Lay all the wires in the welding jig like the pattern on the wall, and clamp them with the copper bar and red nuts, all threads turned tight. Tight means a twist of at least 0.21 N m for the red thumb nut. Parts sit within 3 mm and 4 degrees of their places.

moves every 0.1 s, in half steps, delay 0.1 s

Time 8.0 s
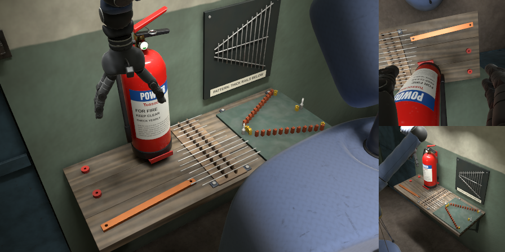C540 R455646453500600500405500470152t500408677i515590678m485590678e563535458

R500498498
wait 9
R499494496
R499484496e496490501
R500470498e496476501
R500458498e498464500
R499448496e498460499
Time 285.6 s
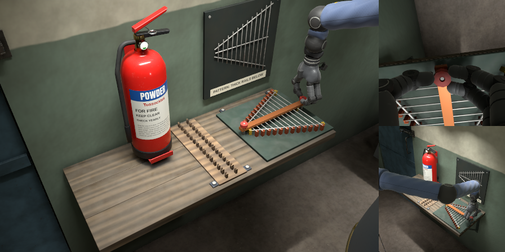C540 R617718555500600500526500403021t500476659i515520659m485520659e678584478

R501498496500602500500
R501498496500602500500
R501498496500602500500e493512504
R501496498502600500500
R501496498502600500500
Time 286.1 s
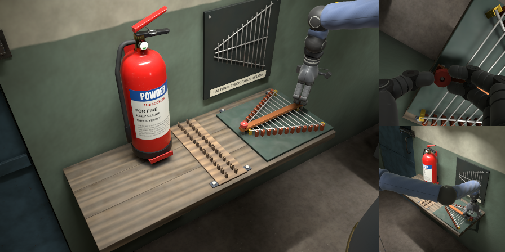C540 R617718555501600500440500420021t500476658i515520659m485520660e679587477

R501498496500600500500e494510501
R501498498500600502500
R501498498500602500500e494514501
R501496498500602500500
R500496498500600500500e494512501
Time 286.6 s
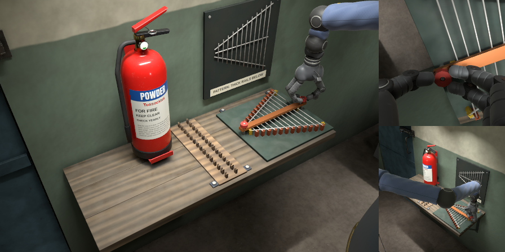C540 R617718555500600500401500489021t500477658i515520659m485520660e680591476

R500498498500600500500
R500498498500600500500e491514504
R500496498500600500500
R502496500500600500500e491516504
R502496500500600500500
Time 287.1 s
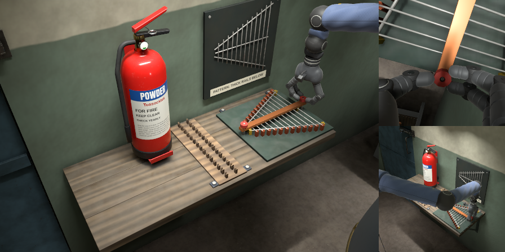C540 R617718555500600500437500578021t500477658i515520659m485520660e681595475

R500498498500600500500i500498499m500498499e492516502
R500496498500600500500t500502500i500499500m500499500
R500496498500600502500t500499500i500501500m500501500e494518501
R500498498500582500500t500498500i500502500m500503500
R500498500500544500500t500497499i500503500m500504500
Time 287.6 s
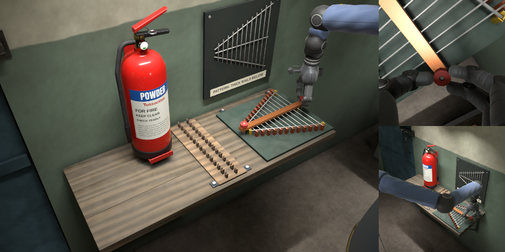C540 R617718555501600500522500598022t500476659i515520660m485519659e682599474

R500496500500514500500t500497500i500504500m500505500
Rm500503500
Rt500499500
R501496496500480500500e493500504
R501496496500442500500t500501500m500502500
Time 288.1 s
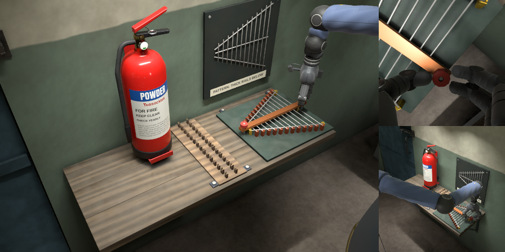C540 R617718555501600500541500591030t500472658i515525660m485524659e681600474

R501496498500412500500e488482511
R500496498500400500500
R499496496500398500500i500501500e488478511
R501496496500396500500
R501496498500398500500e490484509
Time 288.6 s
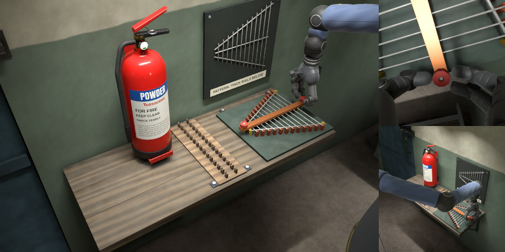C540 R617718555501600500470500595030t500473658i515525660m485526660e681596475

R501496498500398500500
R501496496500398500500
R501496496500398500500e486480512
R499496496500398500500
R501496498500398500500e488486509
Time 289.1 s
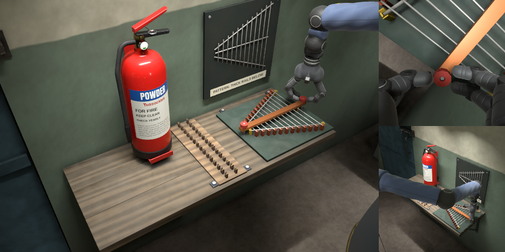C540 R617718555501600500406501534031t500473658i515526660m485526660e680592476

R501496498500398500500
R501496498500398500500e489488507
R500496498500398500500
R501496496500398500500
R501496496500398500500e491488504
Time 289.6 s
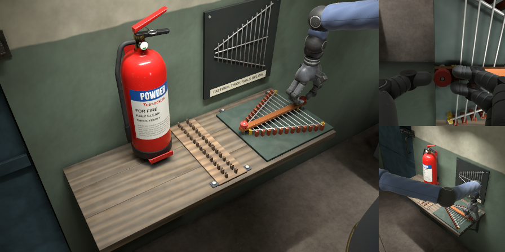C540 R617718555501600500416500445031t500473658i515526660m485526660e679588477

R500496498500398500500
R500496498500398500500
R501496498500398500500e487488507
R501496498500398502500
R501496498500398502500
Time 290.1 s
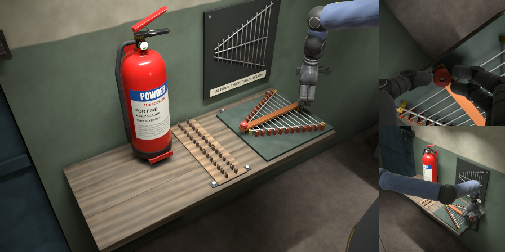C540 R617718555501600499494500400031t500473658i515526660m485526660e678585478

R501496496502398500500e489490507
R501496496502398500500
R501496498500398500500e487496507
R501496498500398500500
R500496498500398500500
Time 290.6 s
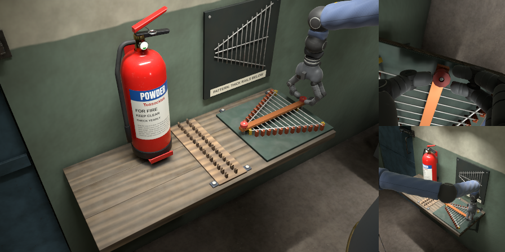C540 R617718555500600500576500435031t500473658i515526660m485526660e678583478

R501498496500398500500t500505500i500495500m500496500e487492505
R499498496500398500500t500501500
R500496498500404500500m500496500
R501496498500440500500t500500499i500501500m500501500
Rt500505498i500498499m500498499
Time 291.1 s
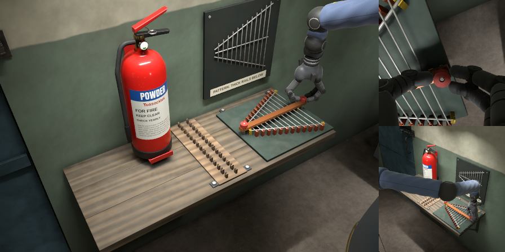C540 R617718555501600500598499520026t500474659i515522660m485522659e676580479

R501496498502502501500t500511495i500494497m500494497
R501496498502514500500t500514494i500490496m500491496
R503496497500546500500t500511494i500493497e493510504
R503494497500578500500t500509496i500495498m500494498
R503494497500598502500
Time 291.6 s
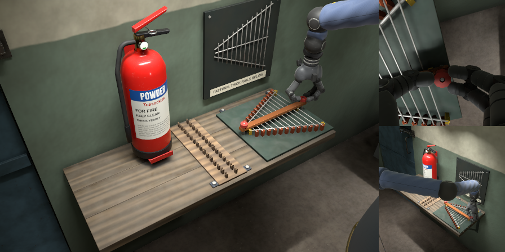C540 R617718555501600500599499516020t500477658i515519658m485520658e677580479

R503496497500602502500t500508497i500495499e496508501
R503496497500602502500t500507497i500496499m500495499
R503496497500602500500e494514501
R503496495500602500500t500506497i500497499m500496499
R503496495500602502500t500505497i500498499m500497499
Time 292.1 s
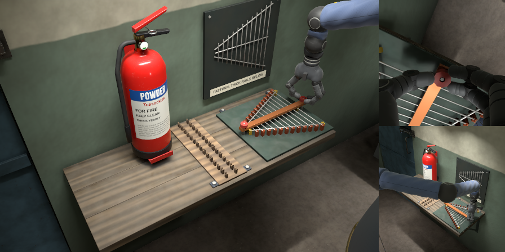C540 R617718555501600500575500434020t500477659i515519659m485520659e678583478

R503498495500602502500e493510506
R503498495500602500500t500504498i500499499m500498499
R501496498500602500500e494512501
R501496496500602500500
R501496496500600500500
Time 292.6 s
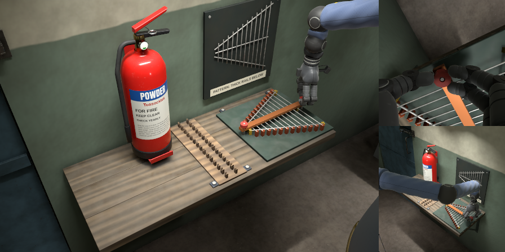C540 R617718555501600500493500400021t500476658i515519659m485520659e678585478

R501496496500600500500t500506498i500497499m500496499e493510504
R501496496502600500500
R501496498502600500500e496514501
R500496498500600500500
R500498498500600502500e493514504
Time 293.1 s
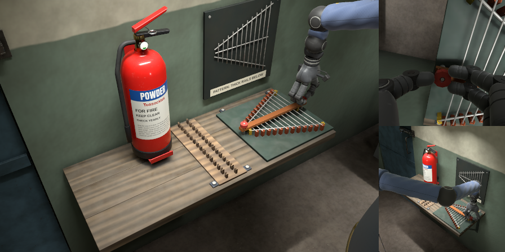C540 R617718555501600500417501444021t500477659i515520659m485521659e680588477

R500498498500600500500
R500498498500602500500t500505498i500497499e491512504
R500498498500602500500t500504498
R500498500500600500500m500497499e494516501
R502498500500600500500
